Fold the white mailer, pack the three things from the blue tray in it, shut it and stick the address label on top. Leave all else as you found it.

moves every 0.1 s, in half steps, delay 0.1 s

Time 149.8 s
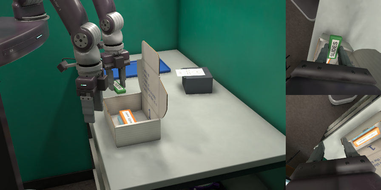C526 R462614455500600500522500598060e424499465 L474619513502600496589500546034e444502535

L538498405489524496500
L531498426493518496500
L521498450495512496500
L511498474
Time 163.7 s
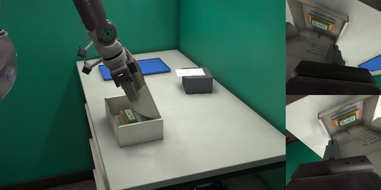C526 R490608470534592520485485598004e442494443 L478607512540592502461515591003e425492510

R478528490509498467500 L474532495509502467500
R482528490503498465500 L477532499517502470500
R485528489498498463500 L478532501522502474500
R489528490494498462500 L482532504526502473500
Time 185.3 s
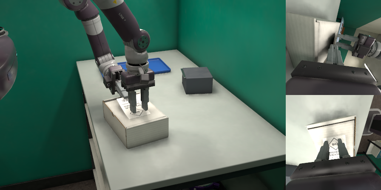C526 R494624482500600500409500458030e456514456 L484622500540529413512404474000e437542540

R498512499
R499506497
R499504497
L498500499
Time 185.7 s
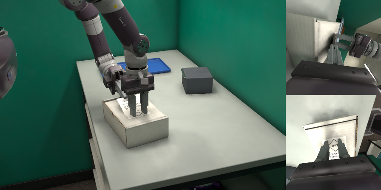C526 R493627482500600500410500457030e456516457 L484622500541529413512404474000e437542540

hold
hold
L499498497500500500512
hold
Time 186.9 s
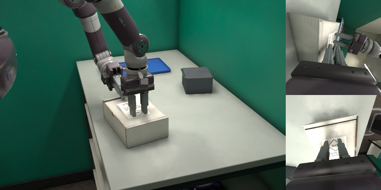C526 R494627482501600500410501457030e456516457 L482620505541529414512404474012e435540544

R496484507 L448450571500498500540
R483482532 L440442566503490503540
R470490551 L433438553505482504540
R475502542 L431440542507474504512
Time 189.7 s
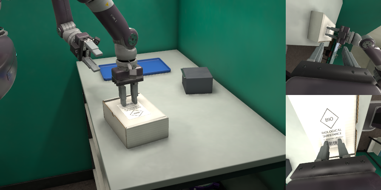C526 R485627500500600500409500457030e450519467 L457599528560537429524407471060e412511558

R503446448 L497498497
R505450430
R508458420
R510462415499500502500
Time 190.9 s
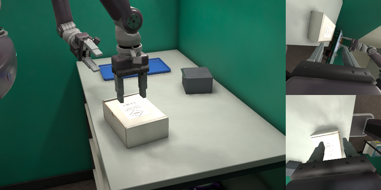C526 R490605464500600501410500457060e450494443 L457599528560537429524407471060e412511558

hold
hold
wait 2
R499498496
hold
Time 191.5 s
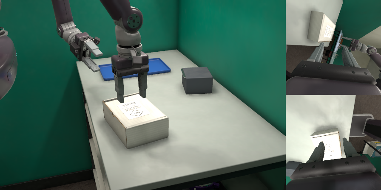C526 R490605464500600500410500457060e450494444 L457599528560537429524407471060e412511558

hold
hold
hold
hold
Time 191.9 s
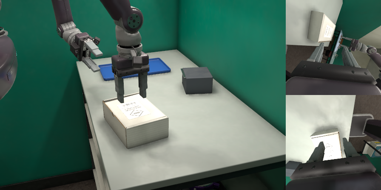C526 R490605464500600500410500457060e450494443 L457599528560537429524407471060e412511558

hold
hold
hold
hold
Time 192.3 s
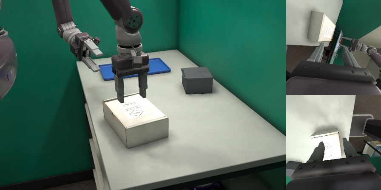C526 R490605464500600500410500457060e450494443 L457599528560537429524407471060e412511558

done
